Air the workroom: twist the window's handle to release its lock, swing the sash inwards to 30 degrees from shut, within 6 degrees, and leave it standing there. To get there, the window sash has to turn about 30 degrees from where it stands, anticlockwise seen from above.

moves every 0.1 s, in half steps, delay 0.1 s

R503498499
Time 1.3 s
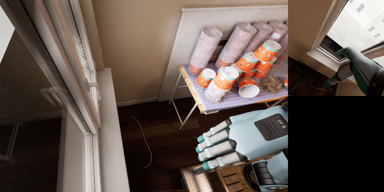C554 R553583271500600500403500477096t515488623i521606624m504606625r487607622l472604602e632610281

Re511494502
Re527482503
Re546468503
R504498498e557458503
R503500499e564450503
Re566444504
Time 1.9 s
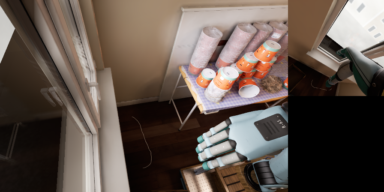C554 R553583271500600500403500477096t515488623i521606624m504606625r487607622l472604602e638605282

Re564440503
Re563438501
Re559436499
Re557436500
Re551438501
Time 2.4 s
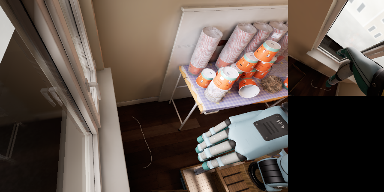C554 R553583271501600500403501477096t515488623i521606624m504606625r487607622l472604602e651593282

Re547440501
Re542442500
Re538442500
Re535444501
Re529448499
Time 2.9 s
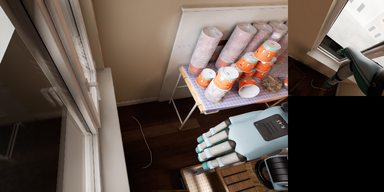C554 R553583271500600500403500477096t515488623i521606624m504606625r487607622l472604602e661580282

R503498499e523456500
R503496499e519464500
Re514470500
R503496499
Re507486500
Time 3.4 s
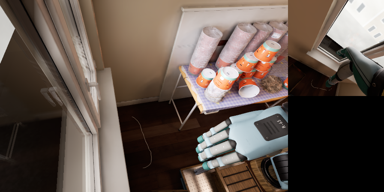C554 R553583271500600500403500477096t515488623i521606624m504606625r487607622l472604602e666570282

hold
hold
hold
R494510517496502502500t500501500i500499500m500499500r500499500
R487522536492506505500t500504501i500496501m500496500r500496500l500497502
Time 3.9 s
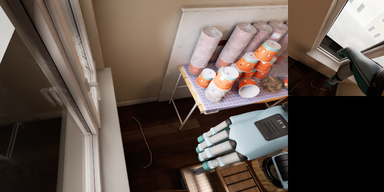C554 R553583271500600500403500477096t515488623i521606624m504606625r487607622l472604602e667568282

R473542566489510507500t500507501i500493501m500492500r500493500l500495503
R466556585485514509500t500509501i500491501m500490500r500490500l500492504
R457566598483516513500t500511500i500490500m500489500r500489500l501492504
R457568603480516513500t500511500i500490500m500489500r500489500l501491504
R455568602480516513500t500511500i500490500m500489500r500489500l500492503
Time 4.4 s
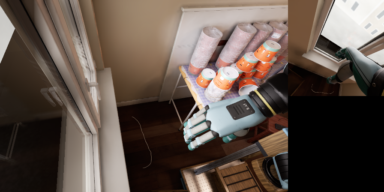C554 R546592284495599491401493485082t515498624i521595626m504596625r488596622l472597606e667568284

R455568602480518513500t500511500i500489500m500489500r500489500l500491502
R454568601479520515500t500511500i500489500m500489500r500489500l500491501
R454568601479520515500t500505500i500499500m500499500r500495500
R452568600478520517500t501515498i500494499m500497499r500496500l500495500
R450568599478520517500t500499500i500498500m500498500l500500499
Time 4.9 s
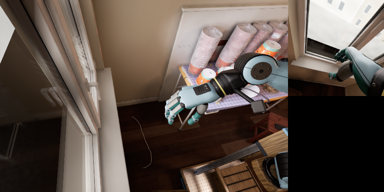C554 R535607305483596477402482500051t515514624i521580626m504580625r488580622l473583610e661570289

R450568599476520516500t500499500i500499500m500499500l500498500
R449570598476522516500t500509499i500494500m500496500l500499500
R447570596473522516500t500500501i500499500m500498500
R446568594472524518500t500499500
R445568593471524520500
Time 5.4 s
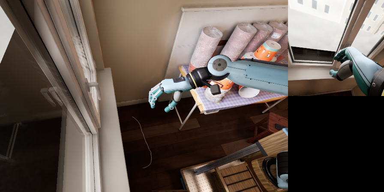C554 R523623327467587464406472519039t516523624i521575625m504577625r488578622l472580609e650574299

R444568590471526520500
R442566586470526521500
R442562582468526520500
R442558574468528520500
R443554568468528520500
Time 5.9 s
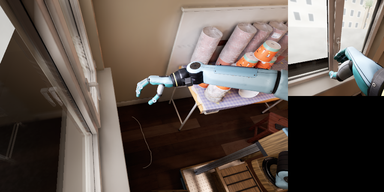C554 R509637346448572454416467542046t515516624i521577625m504577625r488578622l472580609e638583314

R445550558468528520500
R446546553470528521500
R448540545470528521500
R448536538469528523500
R449530529467526522500
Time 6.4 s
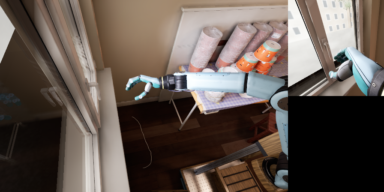C554 R496648359429551452432468566046t515516624i521577625m504577625r488578622l472580609e628594325

R447528524467526522500
R450522516468526520500
R453518508468528520500
R458512502472526518500e457532485
R464508497476522516500
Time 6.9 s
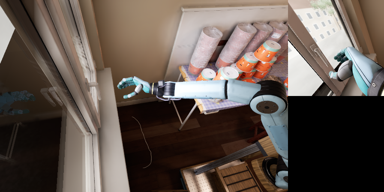C554 R484653365414528458451477584046t515516624i521577625m504577625r488578622l472580609e617604326

R473504495481518512500
R480500495485512509500
R490500494491508506500
hold
hold
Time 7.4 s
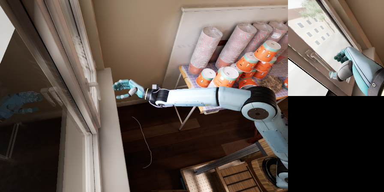C554 R477655365407515466464486592046t515516624i521577625m504577625r488578622l472580609e611608323

hold
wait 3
R504492498
R505490496
hold
hold
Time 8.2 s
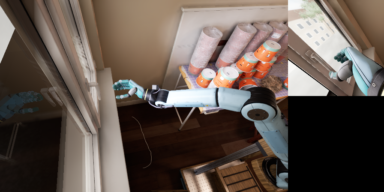C554 R477654365407514466465486592046t515516624i521577625m504577625r488578622l472580609e611608323

hold
R481496493499498502500t500502500i500498500m500498500r500498500l500499500
R456492487t500501500i500499500m500500501r500496500l500496500
R428492479499496502500t500508500i500496500m500498500r500496500
R418490477498496503500t500501500i500499500r500499500l500500499
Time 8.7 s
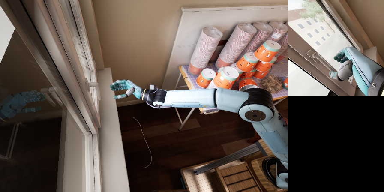C554 R472653363407513465464486592044t515517624i521576625m504577626r488576622l472578609e609610322

R419492478500496504500t500501500i500499500r500499500l500499500
R429494482t501510498i500494499m500495499r500495500l500495500e458562502
R447494486501498503500t500500501i500499500m500499500r500498500l500498500e467552503
R464496489t500502500i500496500m500496500r500496500l500496500
R481496493t499501501i500497501m500496501r500495500l500495500
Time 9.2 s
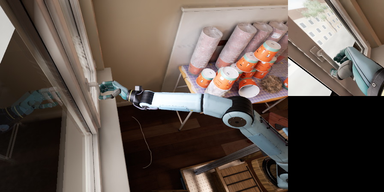C554 R456652360408511463461486591033t516524624i521571625m504573625r488572622l472574609e600623322

Ri500496500
Rt500504500i500496500m500495500
Rt500506499i500495499m500497499
Rt501517495i500490498m500495498
R504496500t500499500i501500500m500499500
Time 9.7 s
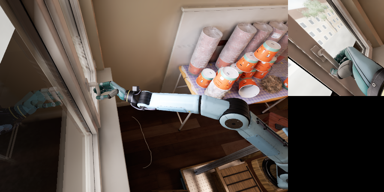C554 R454652359408511463461486591022t515529624i521565625m504567625r488567622l472569609e598625322

R501496510t501506499i500497500m500497500
R499496525t499491502i500505501m500501501
R495496539504500500500t500495501
R493492550510500499500t499496501
R493490550520502498500
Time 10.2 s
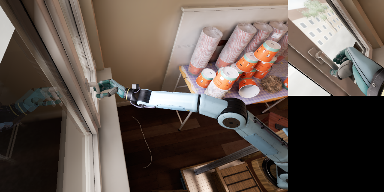C554 R453652363408512463461485591029t516521625i521565625m504565625r488567622l472569609e598628324

R494486548527502498500t498511499
R494484543534504498500t497521498
R497480543539506498500t496530497
R497478543540506499500t495536497
R499474544540506499500t495543497
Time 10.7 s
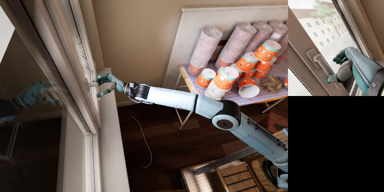C554 R451650369408521467462466586056t520494624i521566625m504566625r488567622l472569609e596635326

R501472548540508499500t494551496
R500468549542510500500t493557495
R500462549542510500500t491562493
R500458545541510502500t491562492
R502458542537508502500t490563491
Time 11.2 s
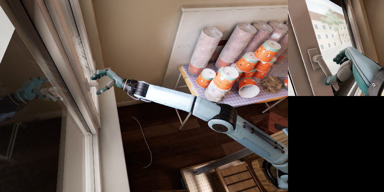C554 R450646373407531479464443574060t522491623i521566625m504566625r488567622l472569609e593638324

R504462535529508502500t490563491
R504466531520506503500t490561490
Rt489560489
Rt489560489
Rt489560487
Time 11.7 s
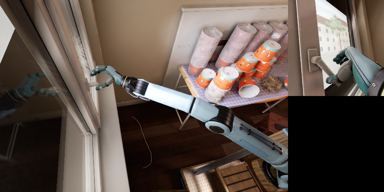C554 R449643376407534486466432565054t517497624i521566625m504566625r488567622l472569609e592641324

hold
hold
Rt492557486
hold
hold
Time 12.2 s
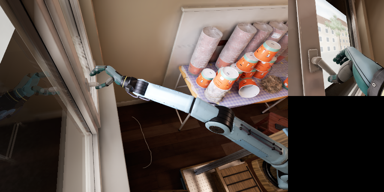C554 R449643375407533487466433566049t513502624i521566625m504566625r488567622l472569609e592641324

hold
hold
hold
Rt494554486
hold
hold
Rt494554486
hold
hold
Rt494554486
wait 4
Rt494553486
Rt495553486
hold
hold
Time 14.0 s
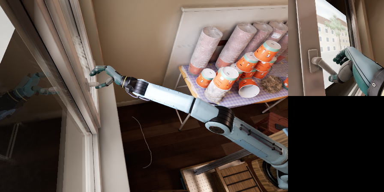C554 R449643375407533487467433566047t511504624i521566625m504566625r488567622l472569609e592642324

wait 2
Rt495552487
hold
R509480527508502503500
R508472529515504502500t496552487
R507464530524506503500
R506452532536508503500
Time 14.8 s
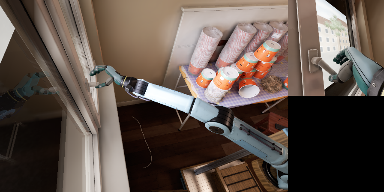C554 R449643376407534488467431565046t512504624i521566625m504566625r488567622l472569609e592642324

R507444530542508505500
R507438526545510504500
R510436522545510507500
R511432516545510507500
R513428513547510508500t497552487
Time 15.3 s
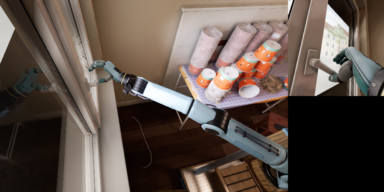C554 R448637379406535503471417547046t511505624i521566625m504566625r488567622l472569609e590647324

R516426505545510507500
R516424501544510509500
R518424497539510510500e505498510
R519428496531508510500e504494509
R520432494527506510500e506478506
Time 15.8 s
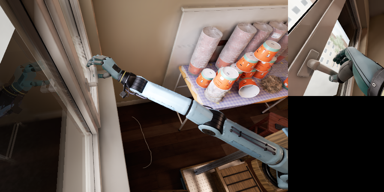C554 R448630380407529520475406523046t510505624i521566625m504566625r488567622l472569609e589653326

R519438493521502508500t499551487e507482500
R519444496e506478501
R518456497
R519472500t500551488
R519488500t502521499i500498500m500497500r500497500l500497500
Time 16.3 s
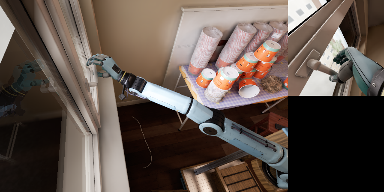C554 R448628379406524526478403513045t510506624i521566625m504566625r488567622l472569609e590652326

R517502499t504510500i500496500m500495500r500495500l500495500
R516510501t504504500i500496500r500495500l500495500
R511526497t503504500i500496500m500495500r500495500l500495500
R507530497501500498500i500496500m500495500r500495500l500495500
R504522498i500496500m500495500r500495500l500495500
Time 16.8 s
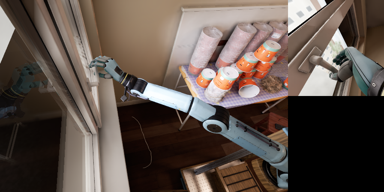C554 R450631379406522526481403511032t514514624i521562625m504561625r488561622l472563609e591646326

Ri500495500m500495500r500495500l501495500
Ri500495500m500495500r500499500l501495500
Ri500495500m500499500l500495500
Ri500495500m500500499l500496500
R502500497t500506500i500497500m500498499r500498499l500497500
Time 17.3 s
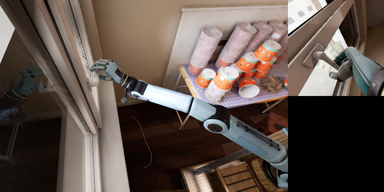C554 R450634379406522526480403511025t515515624i521555625m504555626r487558622l473555609e592646326

Rt501511499i500499499m500496499l500497500
Rt501515498i499497498m500495498r500497499
Rt501516497i499496497m500494497
hold
Rt500509499i500495499m500492498r501497499l500498500
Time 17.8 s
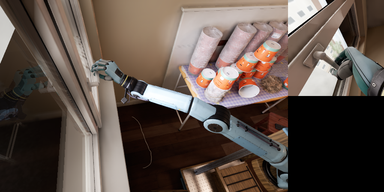C554 R450634379406522526480403511009t516529623i520550624m504555626r487558622l472551609e592646326

Rr501496498
Ri500495500m501490497
Rt501510498i500495499m501488496
R503500499t501511497i500494499r500497499
Rt501512497r500498499
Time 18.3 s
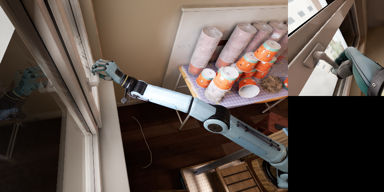C554 R450634379406522526480403511005t515530623i521547624m503553627r488558622l472549609e592646326

R504500500i499495498m502489495
R511500502498498499500
R517500506498496499500
R530500512500492500500
R545500519500488500500
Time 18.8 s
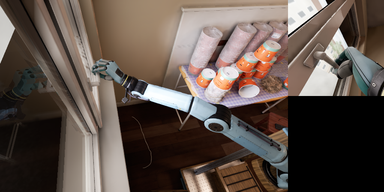C554 R451634379406522525480403511004t515530624i520546624m504552627r487558621l472549609e592644327

R561500526500482500500
R573500534498480499500
R582500542498476499500t502511497i500494498r500499500
R586500547498474499500
R586500551498472499500
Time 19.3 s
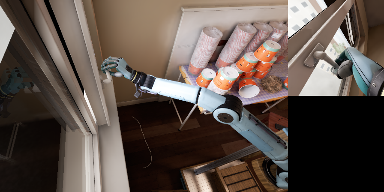C554 R463634384403522513479403508004t515531623i521546624m504552627r487558621l472549609e600632333

R584500555498474499500
R577500555498474499500
R569502552500476500500
R561502550500478500500i498493497
R554502546501480498500
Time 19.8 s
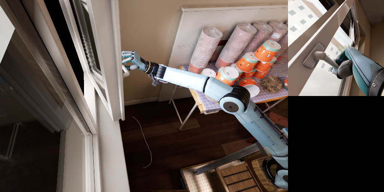C554 R479634395403522495478403504004t516530624i522546624m504551627r487558622l472549609e609630343

R549502542499482497500
R543502541498484499500
R537502535498486499500
R530502531500488500500
R525502525500492500500
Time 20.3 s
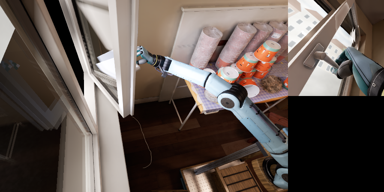C554 R489634403404522482477403501003t516530623i520546624m504551627r487558622l472549609e612636351

R519502519500494500500
R513502513500496500500
R509502508500496500500
R507502504
hold
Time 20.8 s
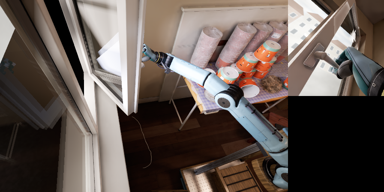C554 R493634407405523477477403499002t516531623i520546624m504550627r487558622l472549609e613642355

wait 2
Rt501506498i500496498m500495497r500499500
R503502499t500501500i500499500m500499500r500499500
R504502500t500499500i500501500m500501500r500501500
Rl500501500
R504502500t500498500i500501500m500501499r500501500l500502500
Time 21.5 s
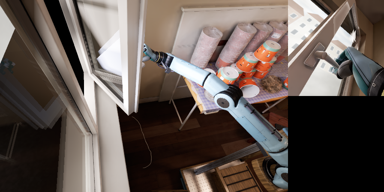C554 R493634407405522476477403499003t516531623i520547624m504551627r487559622l472549609e613643355

Ri500501500l500503500
R506500499t500495500i500504500m501503499r500504499l500505500
R506500499t500492500i500508499m500512500r501505499l500509500
R506500499t500490501i500517501m501517498r501506499l500514500
R506498499t500489501i500518501m501516498r501512499l500519500
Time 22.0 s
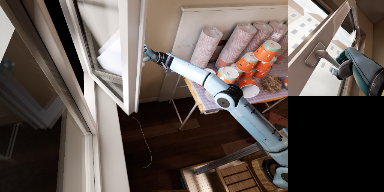C554 R494635408405523477477403499012t516526623i520551624m504556627r487564622l472555609e614643355

Rt500488501i501519502m500513499r500511500l501514500
R507498497t500488500i501515500m500511500r500512500l500513500
R514498500t500488500i501514500m499511500r500511501l500513500
R526498504t500488500i500512500m500511500r500511500l501512500
R546496510t500491500i500510500m500508500r500508500l501508500
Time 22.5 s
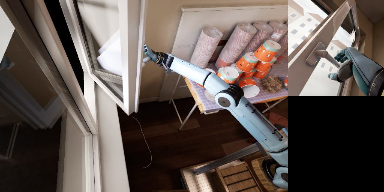C554 R495635408405523477477403499054t515509624i521577625m504578625r488580621l472578610e614641355

R564496511t500495500m500505500
R582496516t500499500r500501500l500502500
R592496519t500502500l500503500
R599496522t500503500
R598496521t500503500
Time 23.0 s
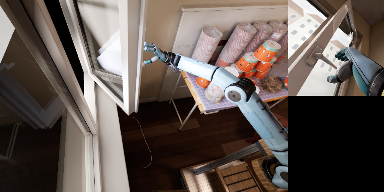C554 R508636411405522477477403499071t515501624i521587625m504587625r488588621l473588609e622630356

R585496518t500503500
R564496514t500503500
R538498507t500503500
hold
hold
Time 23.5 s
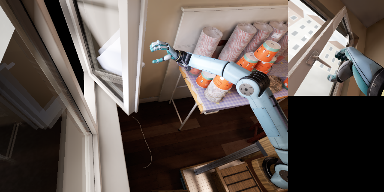C554 R524635415405522477477403499067t516505624i521587625m504587625r488588621l473589609e631621358

hold
hold
hold
hold
R502498497
